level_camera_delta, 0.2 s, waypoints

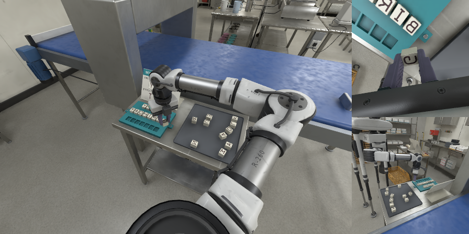R -50 488 450, -1 100 1, 89 0 46, 25. Base. Head 2 46. Camera 560, 0 72 70, 100 0 0

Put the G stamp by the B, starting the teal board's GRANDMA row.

R476501501500455500475 B500500500
